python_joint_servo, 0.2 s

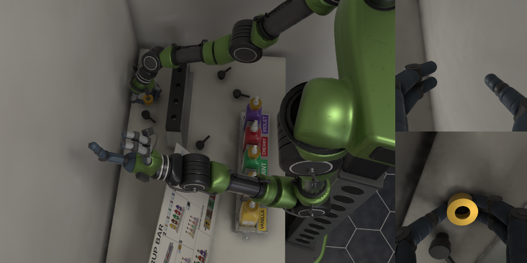R joints -6 26 40 34 -42 120, 620 -123 19, -4 -4 -100, -70 -71 6, 30, tips 0 -24 145, 12 23 146, -12 24 146. L joints 15 -18 142 0 -12 0, 462 323 691, 45 12 88, 85 23 -47, 63, tips 0 41 146, 12 -40 147, -12 -40 146. Torso joints 793. Base. Camera 176 617 1548, 13 -39 -91, -96 -29 -1
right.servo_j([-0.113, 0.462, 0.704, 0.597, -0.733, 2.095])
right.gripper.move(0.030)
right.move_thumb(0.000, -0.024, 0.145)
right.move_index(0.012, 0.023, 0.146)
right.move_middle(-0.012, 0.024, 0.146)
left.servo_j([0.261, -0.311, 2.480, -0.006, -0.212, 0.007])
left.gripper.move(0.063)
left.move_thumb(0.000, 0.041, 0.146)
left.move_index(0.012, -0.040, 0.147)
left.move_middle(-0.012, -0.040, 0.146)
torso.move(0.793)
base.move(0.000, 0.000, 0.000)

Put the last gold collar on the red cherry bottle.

right.servo_j([-0.113, 0.447, 0.750, 0.579, -0.758, 2.119])
right.gripper.move(0.015)
right.move_thumb(0.000, -0.009, 0.140)
right.move_index(0.012, 0.009, 0.142)
right.move_middle(-0.012, 0.012, 0.143)
left.move_middle(-0.012, -0.039, 0.146)
